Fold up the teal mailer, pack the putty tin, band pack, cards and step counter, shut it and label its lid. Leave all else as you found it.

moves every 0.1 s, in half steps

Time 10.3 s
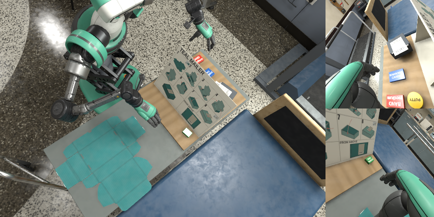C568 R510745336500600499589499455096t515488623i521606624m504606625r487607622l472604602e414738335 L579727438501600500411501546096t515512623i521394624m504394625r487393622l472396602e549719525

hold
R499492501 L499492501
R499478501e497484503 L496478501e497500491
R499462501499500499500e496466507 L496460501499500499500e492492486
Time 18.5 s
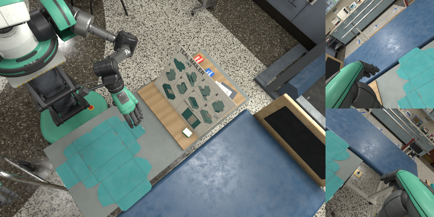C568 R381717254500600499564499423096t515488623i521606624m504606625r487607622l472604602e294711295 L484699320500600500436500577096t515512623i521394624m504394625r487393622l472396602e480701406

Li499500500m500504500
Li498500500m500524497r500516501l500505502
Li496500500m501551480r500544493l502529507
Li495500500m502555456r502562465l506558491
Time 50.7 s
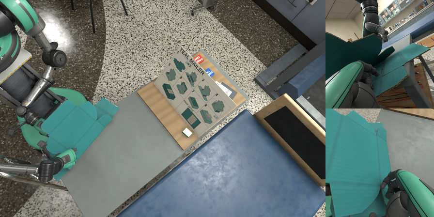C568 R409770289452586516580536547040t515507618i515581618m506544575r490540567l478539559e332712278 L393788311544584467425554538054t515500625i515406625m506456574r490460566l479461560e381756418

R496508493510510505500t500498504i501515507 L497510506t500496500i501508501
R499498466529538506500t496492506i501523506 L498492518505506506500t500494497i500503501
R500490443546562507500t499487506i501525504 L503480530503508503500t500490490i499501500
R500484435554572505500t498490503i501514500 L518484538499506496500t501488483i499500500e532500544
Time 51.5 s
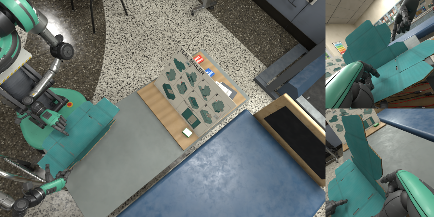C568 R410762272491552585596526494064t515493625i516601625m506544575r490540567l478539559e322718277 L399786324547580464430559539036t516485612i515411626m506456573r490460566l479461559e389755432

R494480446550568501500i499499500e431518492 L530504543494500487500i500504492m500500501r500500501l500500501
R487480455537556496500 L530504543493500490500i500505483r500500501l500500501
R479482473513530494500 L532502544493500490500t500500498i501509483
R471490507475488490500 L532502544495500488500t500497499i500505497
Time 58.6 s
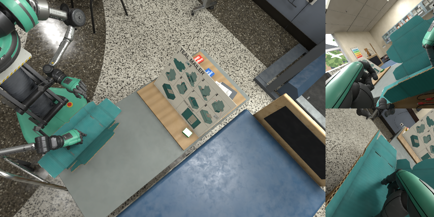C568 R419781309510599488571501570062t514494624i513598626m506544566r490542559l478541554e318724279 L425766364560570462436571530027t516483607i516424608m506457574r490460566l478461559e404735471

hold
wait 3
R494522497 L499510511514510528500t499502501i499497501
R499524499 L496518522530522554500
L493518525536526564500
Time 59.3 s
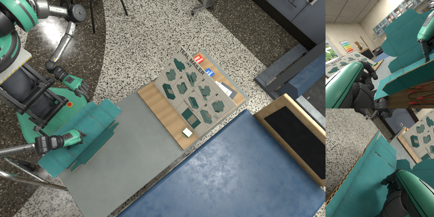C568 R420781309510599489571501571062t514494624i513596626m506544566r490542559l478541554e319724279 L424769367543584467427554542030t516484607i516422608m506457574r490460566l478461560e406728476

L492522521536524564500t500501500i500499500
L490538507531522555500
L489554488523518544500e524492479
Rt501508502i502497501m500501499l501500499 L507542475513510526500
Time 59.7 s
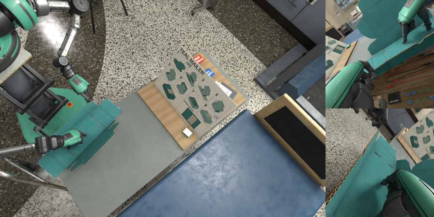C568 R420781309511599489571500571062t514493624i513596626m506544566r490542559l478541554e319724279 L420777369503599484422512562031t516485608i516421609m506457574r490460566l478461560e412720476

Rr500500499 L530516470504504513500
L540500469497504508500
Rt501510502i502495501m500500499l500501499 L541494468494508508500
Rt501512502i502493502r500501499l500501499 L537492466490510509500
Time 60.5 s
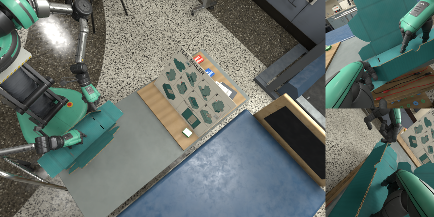C568 R421780308512599489572499570052t515502626i511593627m506545563r490543556l478542551e318724279 L431776356483595474430507571029t516485607i516425608m506457574r490460566l478461560e417720470

Ri504497501 L481498447489514512500i499494500
Rt502500500i504500500 L484502461495510507500
Rt502499500i504503500 Li499493501
Rt501498500m500500501r500500501l501500501 L491504484i499491501
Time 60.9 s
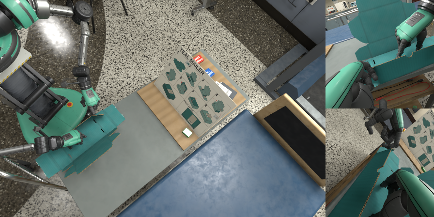C568 R421780308513599489572499570050t514502626i512589627m506545563r490543556l478542551e318724279 L429775350477592469432508573029t516485607i516426607m506457574r490460566l478461560e418721467

Rt501498500i503505500m500500502r500500502 Li499490502
Rt501498500m500500503r500499502l501499502 L491504487i499490502
R496528504t501500500i504503500 L488502508501504501500i499489502
R498522504t501501500i504501500m500500501 L486502532500502500500i499489502
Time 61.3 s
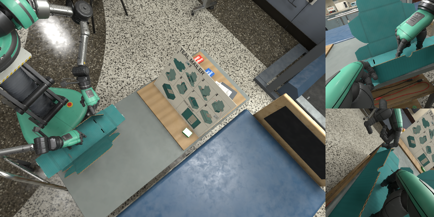C568 R420781308512599490572498570054t514499626i511592627m506545566r490542558l479541553e318724279 L428775351477592468432508573031t516485607i516422608m506457574r490460566l478461560e417721468

R499518501m500500499 L486502547500500497500
Ri503500500 L483504553500500494500
Rt501500500i502501500m500499500 L492516542492498480500i500499499
Rt501498500i502502500m500499502r500500501l500500501 L510526526483496464500i500505499
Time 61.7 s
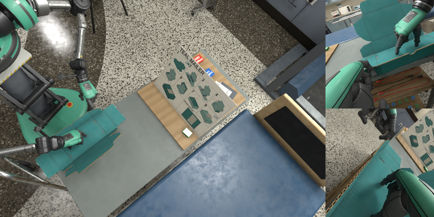C568 R420781308510599489571501570055t515500626i513594626m506544565r490542558l479541553e319724279 L426776360485593465432516572035t516485607i515414609m506457574r490460566l478461560e413717478

Rt501497500i502503500m500499503r500500502l500500502 L521532511479496457500i501507499
Rt501497499i502504499m500500503r500499503l500499502 L524532503478496452500e447552513
Rt500497499m500500503r500499503l500499502 L524532500475496452500e423572508
Rt500502500i501500500 L524530500477496454500e387594503
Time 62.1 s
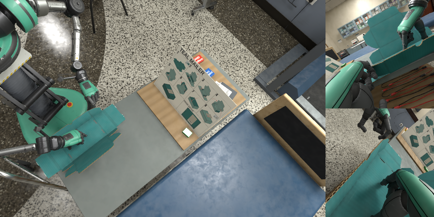C568 R421781308510599489571501570058t515496625i514595627m506544569r490541561l478540555e319724279 L432782361517585450441549564031t516485607i516420608m506457574r490460566l478461560e401728481

Rt501507501i502496501m500500499r499500500l501500500 L517526506487496468500e401574498
Rm500500497r500500497l501501498 L508514506496496487500
Rt501505501i502498500 L504502499
Rt501503501i502499500m500500497l500501498
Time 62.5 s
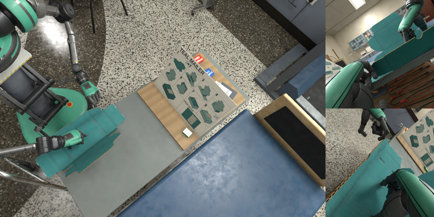C568 R421781308510599489571501570056t514498625i514593627m506544567r490541560l479540554e319724279 L435785362529579446448560560031t516485607i516421608m506457574r490460566l478461560e388737481

R496514498t501502501i502501500m500501498r500501498
R496518498m500501500r499501499 L511498485500500503500
R499522499t500504500i501499500 L521496467503504506500
R499524499t501507501i502496501m500500499r500501499l500500499 L526488455508508515500
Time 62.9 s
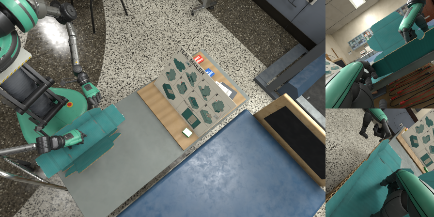C568 R421781309510599489571501571056t515497625i514592627m506545566r490541558l478541553e320724280 L437785359527580446447559561031t516485607i516421608m506457574r490460566l478461560e392737479

Rt501509501i502495501 L526482455514512525500
Rt501509501i502496500m500500498r500501498l500501498 L522480464520514531500
Rt500507501i501498500m500501498 L513480472522514534500i499500500
Ri501499500 L508482479523512531500
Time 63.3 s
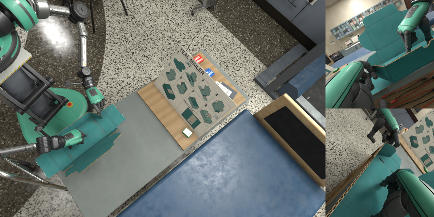C568 R421781309511599489571500571055t515498625i514591627m506545564r490543557l478542551e320724280 L439781351505589455443540572031t516485607i516421608m506457574r490460566l478461560e413725471

Rt500505501i501501500 L505486488515506519500
Rt501504501
Rm500499501
Rr500500501l501499501
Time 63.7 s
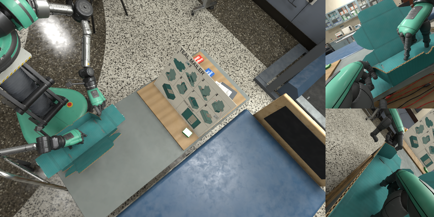C568 R421781309511599489571500571055t514498625i514591627m506545563r490543556l478542551e320724280 L439779350497592461442530576031t516485607i516422608m506457574r490460566l478461560e418719468

Rt501505501
Rt501506501i502499500 L502498493503502506500
R497524497m500501499r500501499l500501499 L497490481513506520500i500499500
R499524499i502498501 L492482470521512532500
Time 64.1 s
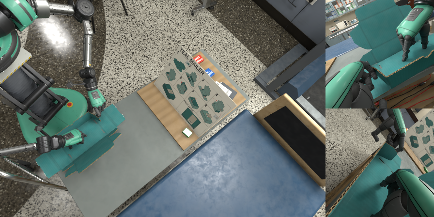C568 R421781309511599489571500571054t514498626i514590627m506545563r490543557l478542551e320724280 L438778348487593467442520579031t516485607i516421608m506457574r490460566l478461560e421717466

R499524499t501506501 L483482464518514529500
Ri501499500 L476488465510510523500e526476457
L483496478504506513500
hold
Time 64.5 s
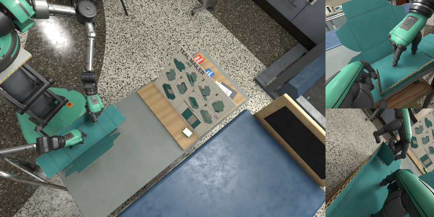C568 R421781309511599490571500571054t515499626i514591627m506545563r490543556l478542551e320724280 L434775343473593474446508584031t516485607i516421608m506457574r490460566l478461560e427711457

Rt500503500i501500500 L501502499
Rt500501500i501503500m500499501l500499501
Rt501499500i501505500m500499502r500499502l501499502
Rt501498500i501506499m500499504r500498503l501499503 L502504496t500497499i500503500
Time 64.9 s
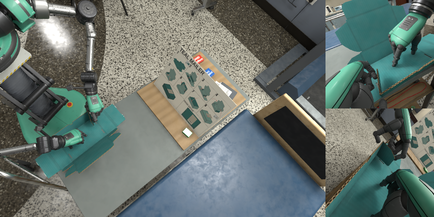C568 R421781309511599489571500571054t514499626i514591627m506544564r490543557l478541552e320724280 L433775343473593474446508584031t516485607i516421608m506457574r490460566l478461560e427711457

R499524499m500499504r500498504l501499503 L495508486496500498500t501495499i501505500
Rt500502500i501502499 L490512474490500498500
R499522499t501506500i502498500m500500499r500500499l500500499 L486512467488500495500t501495500i501505500
Rt501508501i502497501 L486512467488502495500t500499500i500505500
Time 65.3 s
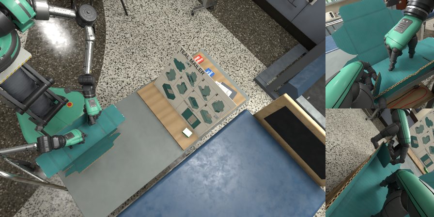C568 R422781309511599489571500571054t514498625i514590627m506544567r490541559l479540554e320724280 L431777337475591468447515583024t516480607i517427608m506457574r490460566l478461560e426715455

Rt501507501i501498500m500500497r500501497l500501498 L490510480494502500500t500501500i501505500
Rt501505501i501500500m500501497l500501498 L495506491500500503500t500496499i500504498m500500499r500500499l501500499
Rt501502501i501502500m500501498 L497502500504500504500t501489497i501508496m500500497r500500497l501500497
Ri501503499 L496502501504500504500t502484495i502512494
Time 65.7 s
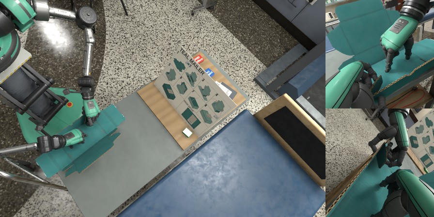C568 R422781309511599489571500571053t514499626i514590628m506545563r490542557l478541552e321724280 L429778336473591468447514583016t516476606i518434606m506457572r490460564l479461558e426716454

Rt501501500m500500501l500500501 L497502500506500503500t501488497i501508497m500500497r500500497l501500497
Rt501504500i501500500 L496502498506500503500t501492498i501505499m500500497r500500497l501500497
Rt501508501i501497501l501500500 L496500498504500504500t501493498m500500497r500500497
Rt501508501m500500499r499501499 L496502498504500504500t502490497i501508498m500500497r500500497l500500498
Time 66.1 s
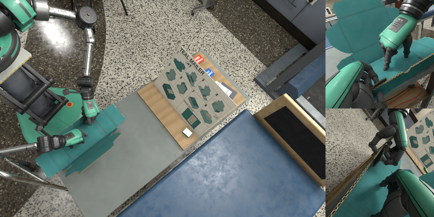C568 R422781309511599489571500571053t514500626i514590628m506545564r490542557l478541552e321724280 L428779337471591471446510584006t516469604i519441603m506456569r490460561l479461554e427716453

Rt501506501i501499500l500500499 L497502500t503487496i501509498m500500497r500500497l500500498
Rt501504500i501500500 Lt503487496i501509498m500500497l500499498
Rt501503500 Lt503486495i501507499m500500497r500499497
Rt501500500i501502500 Lt502485494i501508498m500500497l500499499
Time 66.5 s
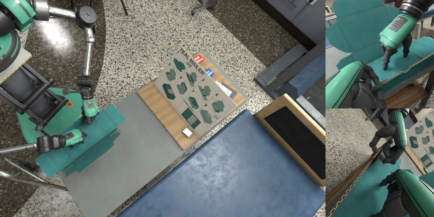C568 R422781309511599489571500571052t514501625i514591627m506545563r490543556l478541551e320724280 L428779337470591471446509584001t517466606i519446604m506455567r490459558l479460552e427715453

R503502497500500500500m500500501r500500501 L503502497i502509497m500500497l500499499
Rl501500501 Lt503485492m500500497r499499499
Li502509495l500499499
Rm500500501 Lr500499499
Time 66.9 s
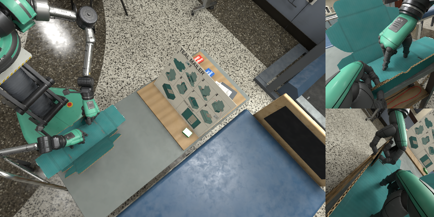C568 R422781309511599489570500571054t515500626i515593627m506545564r490543557l478541552e320724280 L428778337470591471446509584001t517466606i519446605m506454565r490458557l478459551e427715454

L499504501
Ri500501500r500499501
Rm500500501 Lt502486491m500501498r499499499
Rt501500500l500499501
R497506500
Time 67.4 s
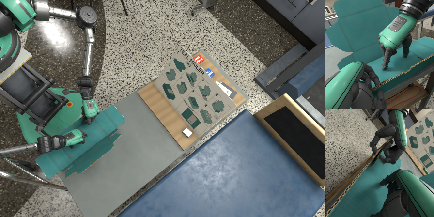C568 R422781309511599489570500571054t515500626i515593627m506545566r490542558l478541553e321724280 L428779337470591471446509584001t517466606i519446605m506454564r490457556l478458551e427715454

R494514500498500504500t500499500i500501500m500499501r500500501 L497504500
R493522498498502507500l501500501 L496504498
R492522497
R494522497t501501500i501499500
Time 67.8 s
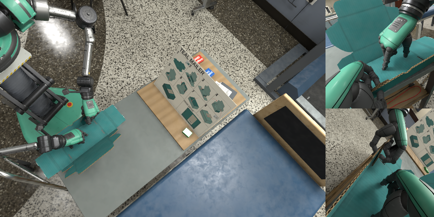C568 R422781309510599489571501570054t513500626i513595627m506544566r490542559l479541554e321724280 L428779337470591471446509584001t517466606i519446604m506455564r489457556l478458551e427715454

Rt502501500i502498500
Rt502502500m500501499r500500499l500500499
Rt502499500i502500500 L497502497
R492522500t502498500i502501500m500500501r500499500l501500500 L494502500 B502500500
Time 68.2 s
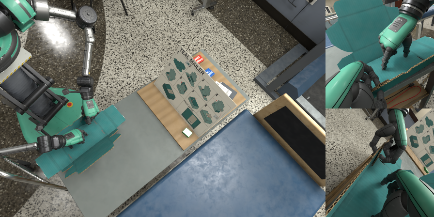C568 R422781309510599489571501570056t513499625i513595626m506545566r490542559l478541553e321724280 L427779337470591471446509584001t517466606i519445604m506455564r489457556l478458551e427716454

R486522502t502497500i502502500m500499502r500499502l501500502 L490502501 B505500500
R481522506m500499503 L484502503 B508500500
R478522509t502496499i502503500m500500503r500500503l500499503 L481502506 B510500500
R475522512m500500503 L478502509 B512500500
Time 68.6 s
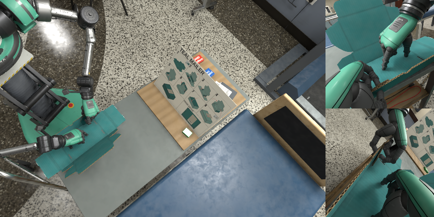C568 R421781309510599489571501570057t513498625i513596626m506544569r490541562l479540556e321724278 L427779337470591471446509584001t517466606i519445604m506455563r489457556l478458551e428716454

R474522513m500500503r500500502l500499502 L474502510 B514500500
R472522514t502497500r500500502 L473502511 B515500499
R472520514m500500502l500500501 L473502511 B515500499
R473520511t501499500 L474502510 B514500500
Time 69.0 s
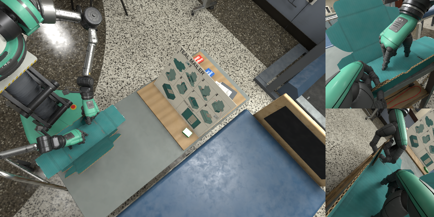C568 R422781309510599489571500570059t514496625i514597626m506544572r490541564l478539557e322724274 L428779337470591471446509584001t517466606i519446604m506455563r489457556l478458551e432717454

R474520510t501503500i501498500m500500499 L476502509 B513500500
R477520510t501508501i502493501m500500497r500500497l501501498 L477502507 B511500500
R481520509i501493501 L481502506 B510500500
R486520505t501505501i501496501m500500497l501501498 L486502502 B507500500
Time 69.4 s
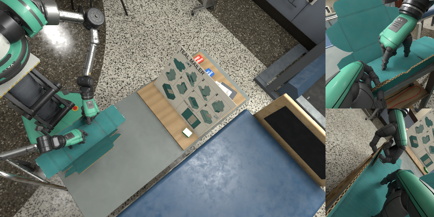C568 R422781309510599489571500571058t514497625i514596626m506544569r490541561l479540556e323724270 L428779337470591471446509584001t517466606i519446604m506455563r489457556l478458551e435717454

R489520499t501502501i501499501m500500497r500500497l500500498 L492502500 B504500500
Rt500501500i501500500r500501498
Rt500499500i501501500m500500499r500500499
Rt501499500m500500502r500500501l500500501
Rt501498500i501501500m500500503r500500502l501500502 Lt501486492r500499500
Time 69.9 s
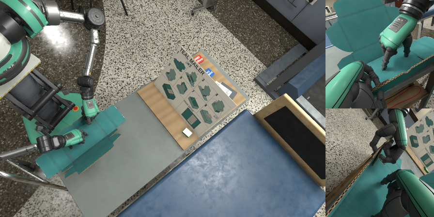C568 R422781309510599489571501570058t514497625i514597626m506544567r490541560l478540554e323724270 L428779337470591471446509584001t517466606i519446604m506454563r489457556l478458551e435718454

Ri501502500m500500503r500500503
Ri501501500m500500502l501499502
R497520497t501500500i501499500
Rt501504501i502496501m500500499r500500499l500500499
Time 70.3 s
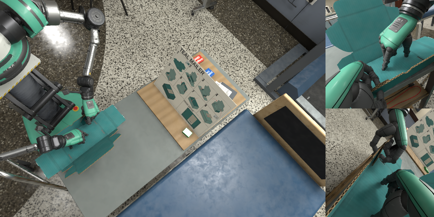C568 R422781309510599489571501570058t514497625i513596626m506543571r490541563l479539557e323724270 L428779337470591471446509584001t517466606i519446604m506454563r490457556l478458551e435718454

Rt501508501i502492501m500500497r500500497l500500498
Rt501506501i502494501
R501506499500500500500t501504500i501495501m500500497r500500497l500501498 L502502496t500491495i501506497
R499514499500500503500t501502500i501498501m500500497l500501498 L500502494501500501500t500498499i500501499m501500500
